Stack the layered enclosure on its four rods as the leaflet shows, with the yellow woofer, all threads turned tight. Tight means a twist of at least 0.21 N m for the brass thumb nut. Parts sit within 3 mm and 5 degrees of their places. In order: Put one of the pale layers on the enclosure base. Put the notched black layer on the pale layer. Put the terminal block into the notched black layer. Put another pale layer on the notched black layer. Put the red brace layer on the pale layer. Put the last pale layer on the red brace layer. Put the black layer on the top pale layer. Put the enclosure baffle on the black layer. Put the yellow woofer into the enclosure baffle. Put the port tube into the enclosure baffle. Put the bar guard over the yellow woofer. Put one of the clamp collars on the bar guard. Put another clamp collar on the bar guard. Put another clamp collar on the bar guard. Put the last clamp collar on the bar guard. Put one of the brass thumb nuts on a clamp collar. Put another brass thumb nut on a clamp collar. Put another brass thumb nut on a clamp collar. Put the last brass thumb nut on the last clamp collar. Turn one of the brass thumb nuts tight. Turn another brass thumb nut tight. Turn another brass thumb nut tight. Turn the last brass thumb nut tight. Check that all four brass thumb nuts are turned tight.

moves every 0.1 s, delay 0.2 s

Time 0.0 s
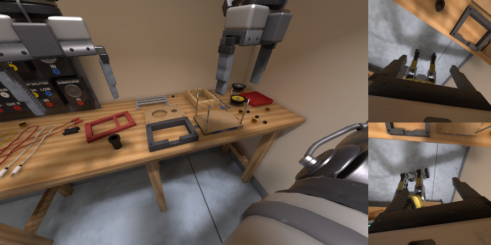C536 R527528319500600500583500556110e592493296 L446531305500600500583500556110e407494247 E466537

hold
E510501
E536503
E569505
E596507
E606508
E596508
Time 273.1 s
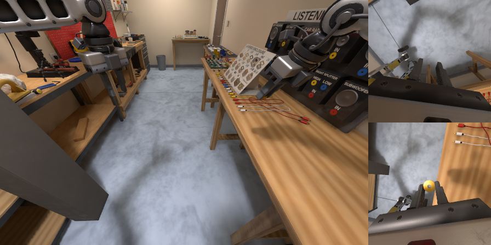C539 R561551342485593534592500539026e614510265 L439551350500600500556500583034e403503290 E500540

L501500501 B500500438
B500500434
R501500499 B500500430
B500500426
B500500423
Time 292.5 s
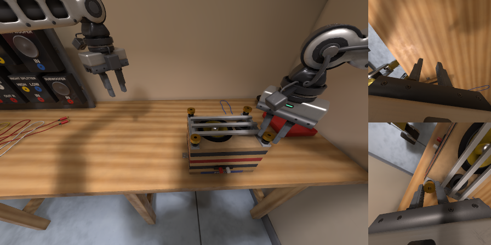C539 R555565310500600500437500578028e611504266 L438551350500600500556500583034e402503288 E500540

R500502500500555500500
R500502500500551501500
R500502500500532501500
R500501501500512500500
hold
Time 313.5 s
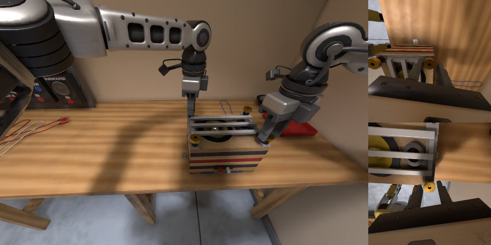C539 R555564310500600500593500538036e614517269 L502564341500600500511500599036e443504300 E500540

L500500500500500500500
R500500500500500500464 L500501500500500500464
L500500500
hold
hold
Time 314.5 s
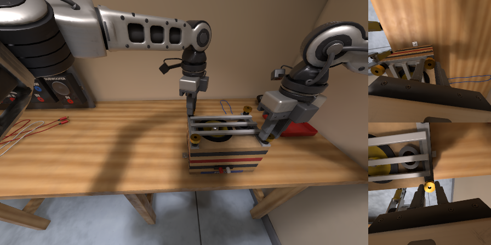C539 R555565310500600500600500498026e614516269 L502564341500600500550500587026e442506301 E500540

R500500500500552500500 L500499500500552500500
R500500500500552500500e499495499 L500499500500552500500e499506503
R500500500500552500500 L500499501500552500500
R500500500500552500500 L500499501500552500500
R500500500500552500500 L500499501500552500500e499504501
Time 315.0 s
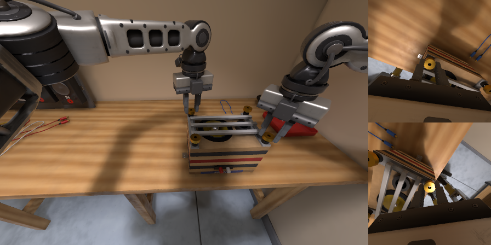C539 R555565310500600500554500416026e614513268 L502565341500600500600500507026e441510303 E500540

R500500500500552500500e498494499 L500499501500552500500
R500500500500552500500 L501499501500552500500
R499500500500552500500 L501499501500552500500
R499500501500552500500e499494499 L501499500500552500500e501504501
R499500501500552501500 L501499500500552500500
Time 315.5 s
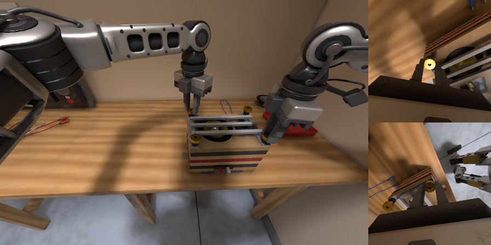C539 R555565310501600500460500408026e613512268 L502564341500600500561500421026e441513304 E500540

R500500501500552501500 L501499500500552500500
R500500501500552500500e499494499 L501499500500552500500e501503501
R500499501500552500500 L501499500500552500500
R500499501500552500500 L501499500500552500500
R500499501500552500500e499494498 L501499500500552500500e501502500
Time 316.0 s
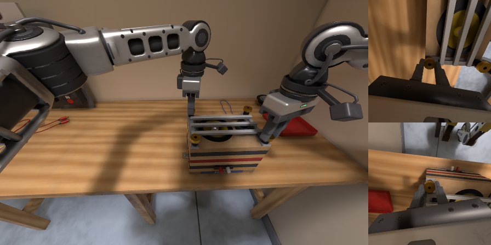C539 R555565310500600500402500482026e613509267 L502565341500600500469500405026e440515304 E500540

R500499501500552500500 L501499500500552500500
R500499501500552500500 L501499500500552500500
R500499501500552500500e498493498 L501499500500552500500e501502501
R500499501500552500500 L501499499500552500500
R501499501500552500500 L500499499500552500500
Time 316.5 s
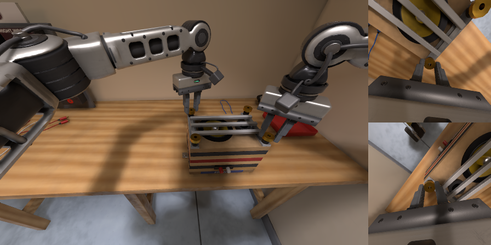C539 R555565310500600500430500572026e612506266 L502564341500600500404500473026e441517305 E500540

R501499501500552500500e498492498 L500499499500552500500e501502500
R501499501500553499500 L500499499500552500500
R501499501500553499500 L500499499500552500500
R501499500500540500500 L500499500500540500500
R501499500500519500500 L500499500500519500500
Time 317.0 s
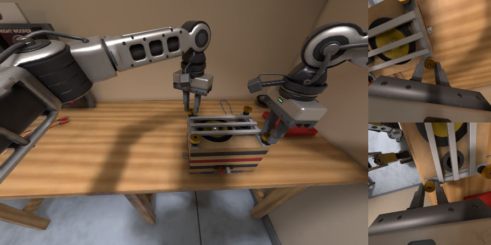C539 R555565310500600500522500598026e611502265 L502565341500600500424500565026e440520305 E500540

L500499500500505500500
hold
hold
R501499500500500500510 L500499500500500500510
hold
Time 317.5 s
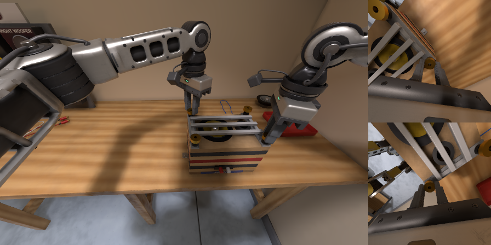C539 R555565310500600500538500593026e611502265 L502565341500600500436500577026e441520305 E500540

hold
hold
R500500500500489499500 L500500500500488500500e500496499
R500500500500471500500 L500500499500466500500
R500500500500458500500e501503501 L500500500500451500500
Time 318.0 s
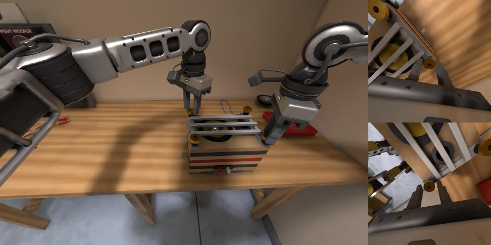C539 R555564310500600500532500595036e611502265 L502564341500600500431500573036e441519305 E500540

R500500500500454500500 L500500500500446500500
R499500500500453500500 L500500500500446500500e500495499
R500500500500453500500 L500500500500446500500
R500500500500454500500 L500500500500445500500
R500500500500454500500 L500500500500445500500e501495499
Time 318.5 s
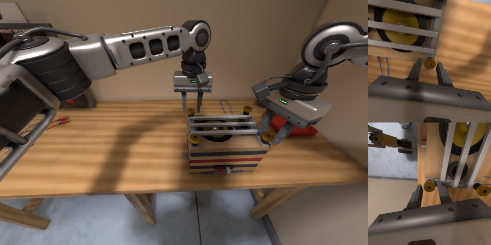C539 R555564310500600500450500587036e611505266 L502564341500600500401500483036e441518305 E500540

R500500500500454500500 L500500500500446500500
R500500500500454500500e502503500 L500499500500446500500
R500500500500453500500 L500500500500446500500
R500500500500453500500 L500500500500446500500e502494499
R500500500500454500500 L500500500500446500500
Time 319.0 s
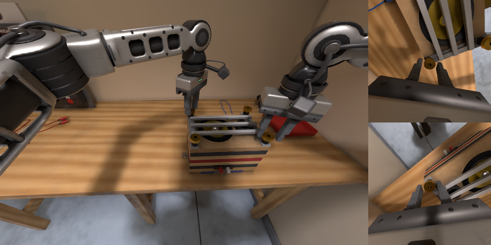C539 R555564310500600500402500517036e612508267 L502564341500600500463500407036e441516304 E500540

R500500500500454500500e502503500 L500500500500446500500
R500500500500453500500 L500500500500446500500
R500500500500453500500 L500500500500445500500e500492497
R500500500500454501500 L500500500500445500500
R500500500500454500500e501502500 L500499500500446500500
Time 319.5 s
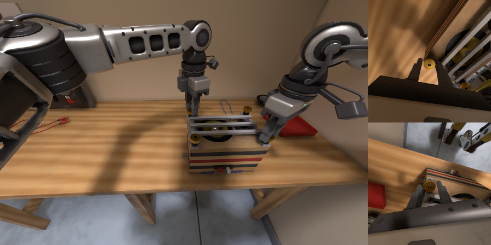C539 R555564310501600500424500435036e613510268 L502564341500600500561500420036e441512303 E500540

R500500500500454500500 L500500500500446500500
R500500500500453500500 L499500500500446500500
R500500500500453500500 L500500500500446500500e500493497
R500500500500454500500 L500500500501446500500
R500500500500454500500e500502501 L500500500500446500500
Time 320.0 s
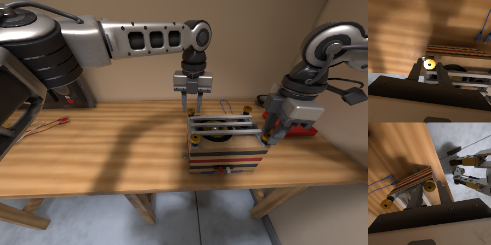C539 R555564310500600500493500400036e613512268 L502564341500600500600500500036e442511303 E500540

R500500500500454500500 L500500500500445499500
R500500500500454500500 L500500500500445500500e502492497
R500500500500453500500 L500500500500446500500
R500500500500459500500 L501500500500454500500
R500500500500471500500 L500500500500466500500
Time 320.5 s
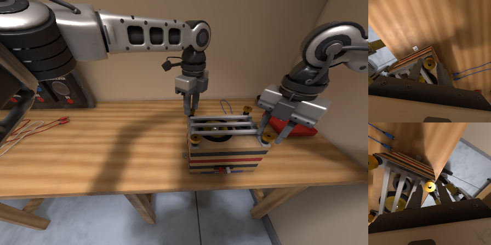C539 R555564310500600500578500437036e614515269 L502564341500600500542500591036e442506301 E500540

R500500500500483500500e500498499 L500499500500480500500e502494497
L500500500500492500500
L500500500
hold
R500500500500500500464 L500500500500500500464
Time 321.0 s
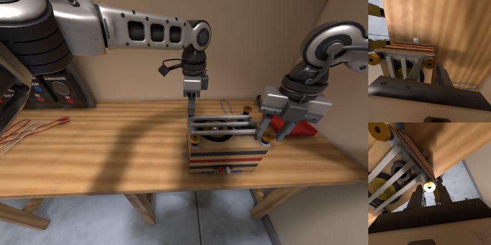C539 R555564310500600500593500462036e614514269 L502564341500600500509500600036e443504300 E500540

hold
hold
hold
R500500500500512500500 L500500500500512500500
R500500500500534500500 L500500500500534500500
R500500500500549500500 L500500500500549500500
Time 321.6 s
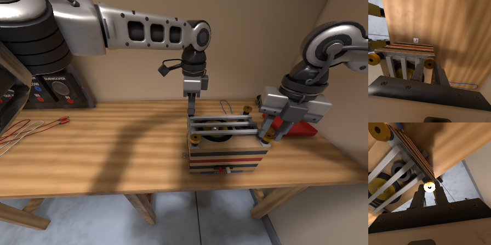C539 R555564310500600500592500460026e614514269 L502564341500600500512500599026e443504300 E500540

R500500500500553500500e499495498 L500500500500553500500e498506503
R500500500500554500500 L500500500500554500500
R500500500500554500500 L500500500500554500500
R500500500500554500500e499495498 L500500500500554500500e498505502
R500500500500554500500 L500500500500554500500
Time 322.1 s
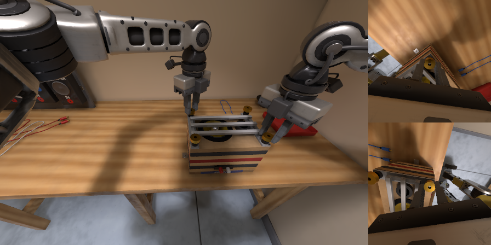C539 R555564310500600500524500403026e613513268 L502564341500600500586500551026e442509302 E500540

R500500500500554500500 L500499500500554500500
R500500501500554500500e499494499 L500499500500554500500e499505502
R500500501500551500500 L500499500500554500500
R500500501500547500500 L501499500499554500500
R500500501500544500500 L501499500499554500500e501504501
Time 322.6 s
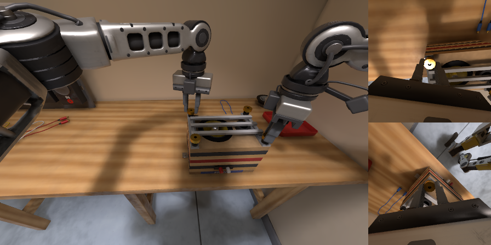C539 R555565310500600500431500428026e613510268 L502565341500600500589500454026e441512303 E500540

R500500501500543500500 L501499500500555500500
R500500501501533500500 L501499500500552499500
R500500501501516500500 L501499500500547499500e499503501
R500500501500505500500 L501499500500544500500
L501499500500543500500
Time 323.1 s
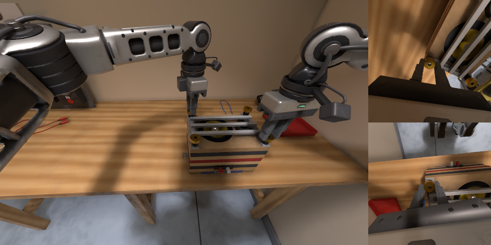C539 R555565310500600500401500488026e613509267 L502565341500600500511500401026e441515304 E500540

L501499500500533500500
L501499500500517500500
hold
hold
R500500501501518500500e499495498 L500499500500518500500e500498499
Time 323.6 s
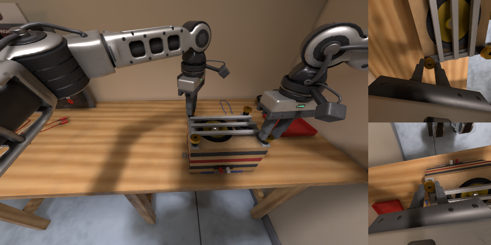C539 R555565310500600499401500490026e613509267 L502565341499600500459500409026e441516305 E500540

R500500501501535500500 L500499500500536500500
R500500501500542500500 L500499500500542500500
R500500500500543500500 L500499500500542500500
R500500500500543500500e498494498 L500499500500543500500e500501500
R500500499500542500500 L500500500500543500500
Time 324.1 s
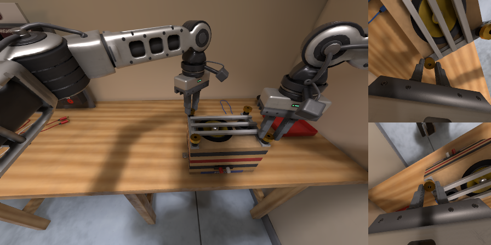C539 R555565310500600500404500529028e612508267 L502564341500600500426500433028e441517305 E500540

R500500500500542500500 L500500500500542500500
R500500500500542500500 L500500500499542500500
R500500500500542500500e498493498 L500500500499541500500e501501500
R499500500500539500500 L500500500500540500500
R500500500500525500500 L500500500501525500500
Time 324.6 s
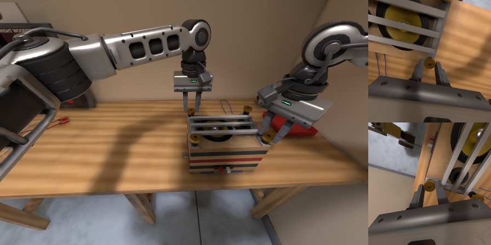C539 R555564310500600500460500592029e611504266 L502564341500600500401500512028e441518305 E500540

L501500500500509500500
hold
L500500500500501500500
hold
R500500500500500500510 L500500500500500500510
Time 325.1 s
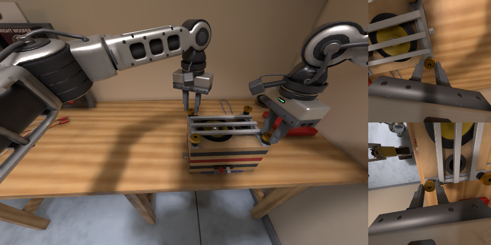C539 R555564310500600500489500599027e611503266 L502564341500600500408500540027e441519305 E500540

R500500500500500500509 L500500500500500500508
hold
hold
hold
hold
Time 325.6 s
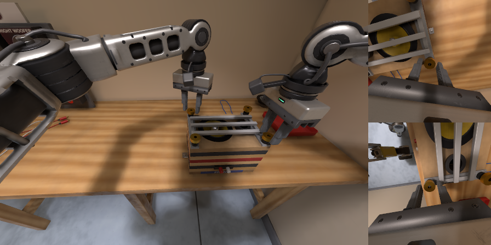C539 R555564310500600500489500599036e611503266 L502564341500600500409500541035e441519305 E500540

hold
L500501500
hold
L500501500
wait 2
R500495500 L500495500
R500491501500499500500 L500490500500498500500
R501487503500491500500 L499486497500488500500
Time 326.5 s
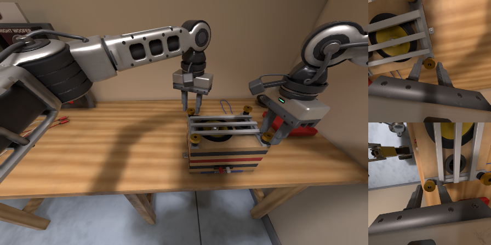C539 R555564310500600500489500599036e611503265 L502564341500600500409500541035e441518305 E500540

R503485505500481500500 L497485493500476500500
R505488508500467500500 L494487489500461500500e490488497
R506492511500455500500 L492492486500450500500e486488497
R507495513500449500500 L491494486500445500500e484489496
R507495513500447500500 L491494485500444500500e486490496
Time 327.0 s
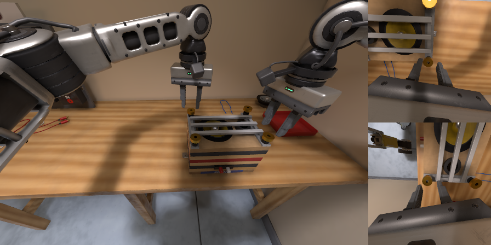C539 R556558313500600500453500588036e611503266 L500557338500600500400500496035e437513304 E500540

R507495513500447500500 L492493485500443500500e487490495
R507495513500447500500 L492493485500443500500e488489495
R507495513500447500500 L492494485499443500500e488488494
R507494513501447500500 L493495485499444500500e488487493
R506495513501447500500 L495496485500444500500e491489494
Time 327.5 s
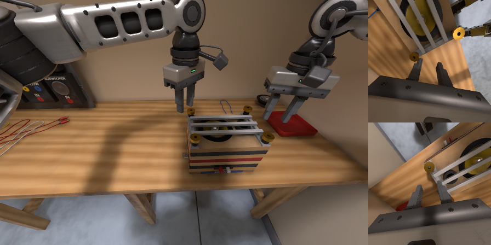C539 R560555319500600499402500519036e610506269 L496554330500600501445501416035e431509302 E500540

R506495513500448500500 L499496485500443500500e495488494
R504496513500448500500 L503498486500443500500e499486493
R501498513500447500500 L506500486500443500500e503485493
R498499512500447500500 L509501485500444500500e505486494
R495500512500447500500 L509501485500444500500e507485493
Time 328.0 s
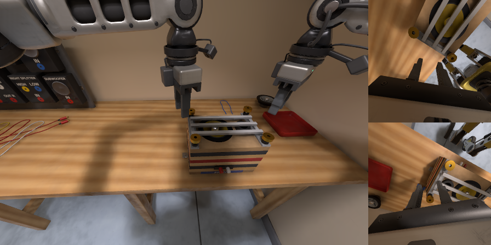C539 R563552326500600500431500428036e609508272 L495552322500600500547501412035e427502298 E500540

R493501512501447500500 L509502486499443500500e508484492
R492502512501447500500 L510502486500443499500e508484491
R492501513500447500500 L510501485500444499500e509483490
R491501513500447500500 L509501485500445500500e510483489
R492502512500448500500 L508503488500451500500e510485490
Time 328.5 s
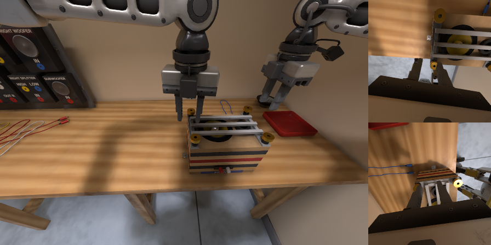C539 R560553334500600500533500406036e604509279 L500553313500600500600500509035e432491292 E500540

R492501512500448500500 L507505490500460500500e508488492
R492501512500447500500 L504505494500476500500e505493496
R492502512500449500500 L501505498500491500500e502498499
R493504510500456500500 L500503500500498500500
R495505508500466500500
